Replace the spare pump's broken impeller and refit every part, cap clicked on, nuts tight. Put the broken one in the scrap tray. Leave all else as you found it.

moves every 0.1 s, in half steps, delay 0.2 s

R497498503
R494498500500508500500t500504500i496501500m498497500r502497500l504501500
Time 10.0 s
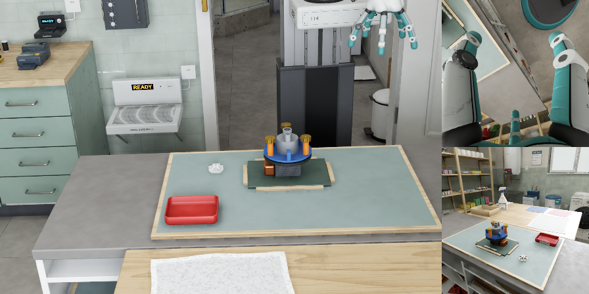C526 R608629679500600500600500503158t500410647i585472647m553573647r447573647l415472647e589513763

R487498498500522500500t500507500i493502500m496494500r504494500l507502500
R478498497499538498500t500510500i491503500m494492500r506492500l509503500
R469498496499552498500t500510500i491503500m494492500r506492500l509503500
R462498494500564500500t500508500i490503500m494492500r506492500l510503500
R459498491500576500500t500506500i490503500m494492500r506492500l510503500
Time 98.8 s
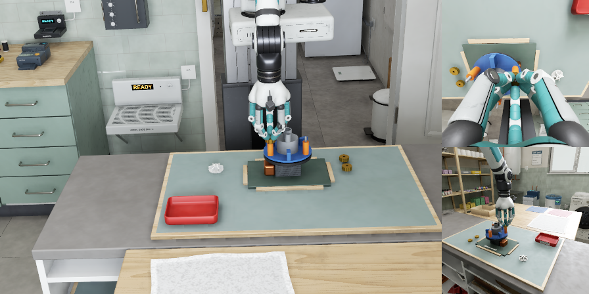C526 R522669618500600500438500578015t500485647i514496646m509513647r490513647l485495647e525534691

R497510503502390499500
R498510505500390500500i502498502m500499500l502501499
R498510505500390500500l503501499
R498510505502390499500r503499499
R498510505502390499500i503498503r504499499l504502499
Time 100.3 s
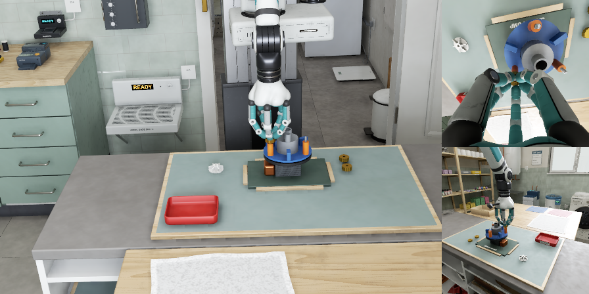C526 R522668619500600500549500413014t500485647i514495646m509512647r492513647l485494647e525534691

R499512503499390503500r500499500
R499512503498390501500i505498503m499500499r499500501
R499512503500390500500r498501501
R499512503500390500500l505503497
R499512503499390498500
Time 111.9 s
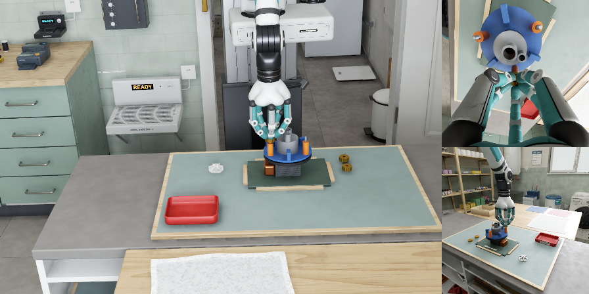C526 R522668618500600500451500413014t500485647i514496646m507512646r491512647l485494647e525534691

R497510503501396502500m504501502
R497510503501396502500i501499502l503504498
R497512503501396502500
R497512503501396502500
R497512503500396500500i501498501m503502502
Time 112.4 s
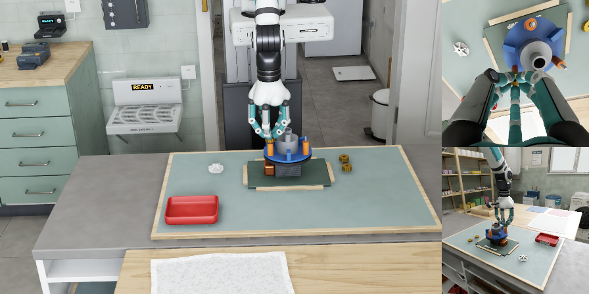C526 R522668619500600500542499409013t500485647i514496646m509511646r491512646l485495647e525534691

R497512503500396500500l504502498
R497512503500396500500
R499512503501396502500
R497512503499398503500i500497501
R498504505498428501500
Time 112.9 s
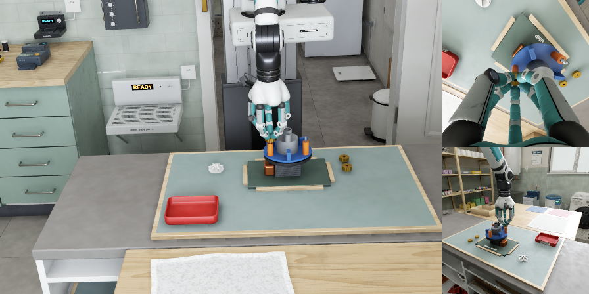C526 R522668619501600500598499480014t500485647i515496647m509511647r491512646l485496647e524534691

R498496505
R497494503500492500500i500497501m502503501l500499500
Ri500499500m501502501l498499501
Ri500501499m498500499l498499501
Ri500502499m498499499
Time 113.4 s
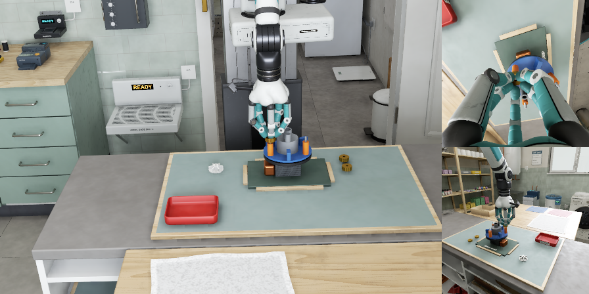C526 R522668619500600500595500530015t500485647i515494647m511513648r491512646l488497645e525534692

Rt500499500i501501500r500501501l498499501
Rt500495500i504499500m502503499r497504500l495498500
Rt500492500i507498500m504506499r495507500l492497500
Rt500491500i509497500m506508500r494508500l490497500
hold
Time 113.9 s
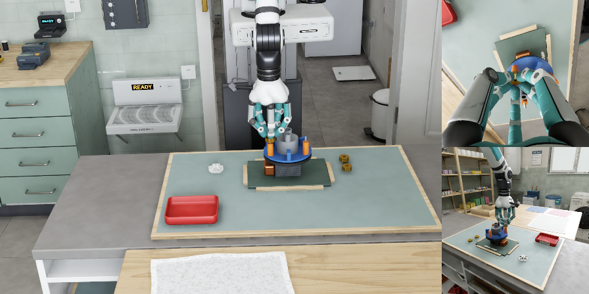C526 R522667619500600500595500531019t500482647i516494646m510514646r490514646l484495646e525534692

hold
hold
R499504503t500499500i501500500
R499512503
R501516502
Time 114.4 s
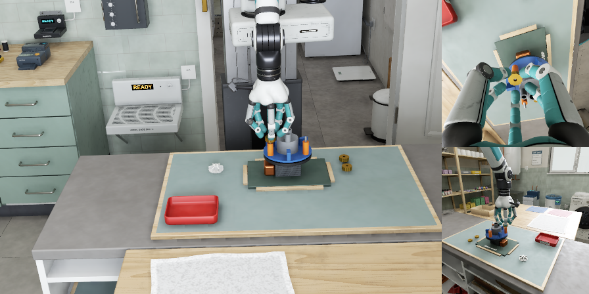C526 R522667619500600500595500531035t500474647i524492647m516521647r485521647l475492646e525534692

R500516500
R499512503
hold
hold
hold
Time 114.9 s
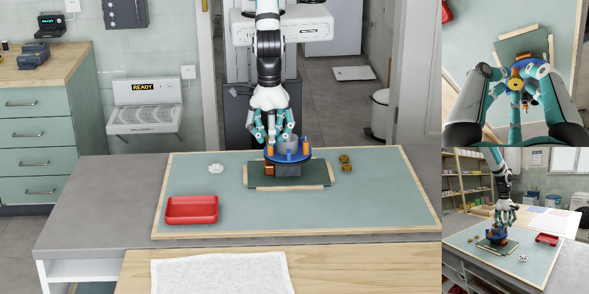C526 R522671619500600500595500531036t500474647i524492647m516521647r485521647l475492646e525536690

Rt500503500i497501500m498498500r502498500l502500500
R498498501t500505500i495502500m497496500r503496500l504501500
Rt500505500m497496500r503496500l504501500
Rt500505500i495502500m497496500r503496500l505501500
Rt500505500i495502500m497496500r503496500l505501500
Rt500503500i499500500m497495500r503495500l505501500
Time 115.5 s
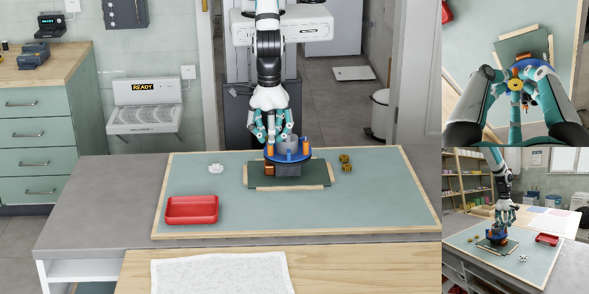C526 R522671619500600500595500531028t500478647i521493647m513518647r487518647l478493647e525536690

Rt500502499i497501498m498497498r502497498l502501499
Rt500505497i492502496m495494496r505494496l506502497
Rt500509495i488504493m493490493r507490493l510504494
Rt500507496i490503495m494492495r506492495l508503495
R499494503
R499482503t500506497i492503496
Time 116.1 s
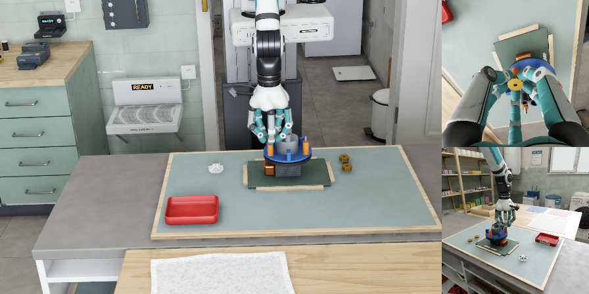C526 R522671619500600500595500531023t500481647i518494647m511516647r489516647l481494647e525536690

R503472501500504500500
R511466500500508500500
R529468498500516500500
R556474495500528500500
R580484491500536500500
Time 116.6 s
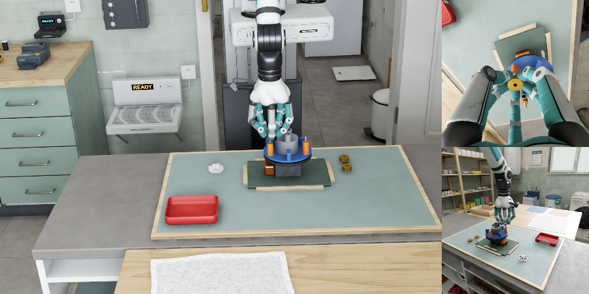C526 R523667619500600500596500528023t500481646i518494646m511516647r489516647l481494646e525533692

R602494489500544500500t500507497i491504496m495491495r506491495l509502496
R612506488500550500500t500508496i489505495m494490494r507490494l510503495
R614518487499552498500t500509496i488505494r508489493l511503495
R611534489499554498500m493490493
R600552490499554498500
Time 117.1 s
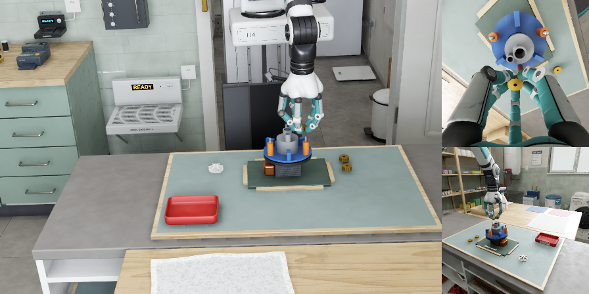C526 R545664616499600500600501493023t500481647i518494647m511516647r489515647l481494646e535534692

R586572491499552498500
R566590494499552498500
R545596497499550498500
R523590500499544498500
R509574501497534499500
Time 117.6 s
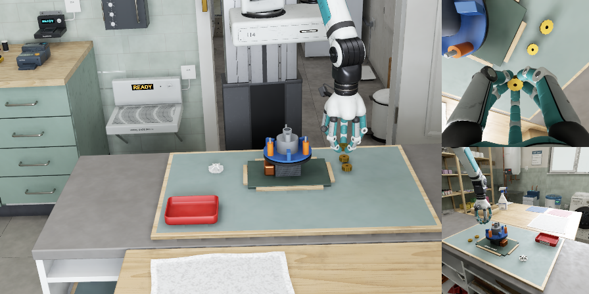C526 R570680613500600501585501447022t500481647i518494647m511516646r489515647l481493646e549547684

R501554502497522499500
R500534500497512499500t500509495m494490494r507490493l511504494
R498522501500504500500
R497514503
hold
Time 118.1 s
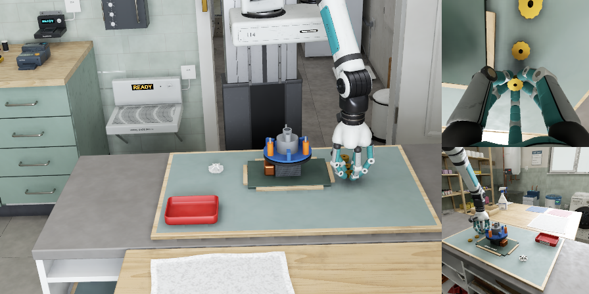C526 R574698612500600500568500426022t500481647i518494647m511516646r489515647l481493646e553560677

Rt500508496i490504494m495491495r506491495l509503495
hold
hold
Rt500505498i494503497m497494497r504494497l506502497
Rt500501500i499500500m499499500r501499500l501500500
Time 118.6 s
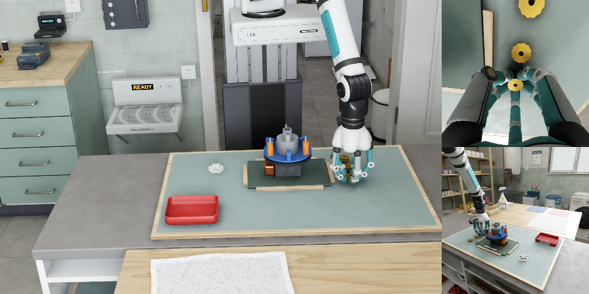C526 R574700612500600500568500426022t500481646i518494646m511516646r489516646l481494646e553561677

Rt500499500i501500500m500501500r500500499l499500500
Rr500500499
R498500501t500499499m501500499r500500499
Rt500499500i501500500m501501500r499501500l499500500
Rt500496500i504499500m503503500r497503500l496498500
Rt500495500i506498500m503504500r497504500l495498500
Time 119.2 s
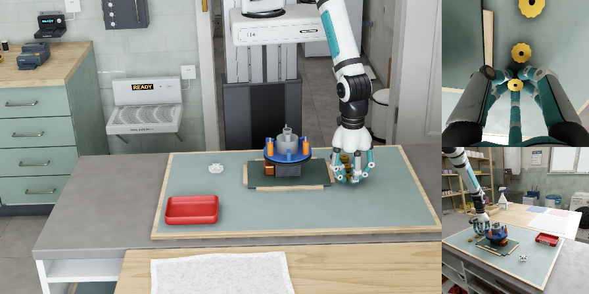C526 R574701612500600500568500426026t500479646i520494647m513517646r488517646l480493646e553561677

R499498503i505498500m502503500
Ri502499500l498500500
hold
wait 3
R498490501
R498476501
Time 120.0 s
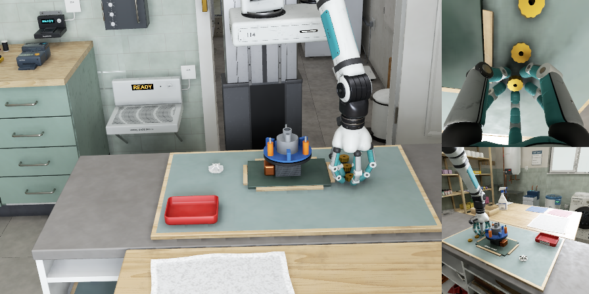C526 R574701612500600500568500426036t500474646i525492647m515521646r485521646l475492646e553561677

R499458503500494500500
R497434503500476500500
R495410504500454500500
R491388505500434500500
R485382512500426500500
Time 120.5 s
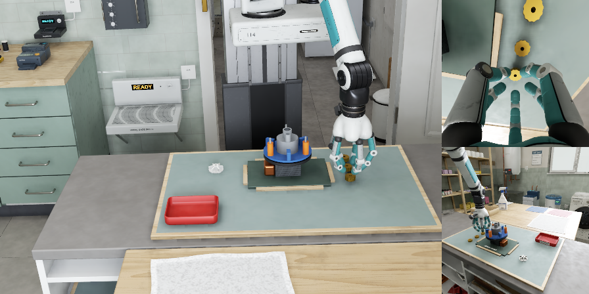C526 R574690612500600500576500435036t500474646i525492647m515521646r485521646l475492646e552556679

R476392517500430500500
R469414521500442500500
R467448522502458499500
R471476519502474499500
R482492510501488502500
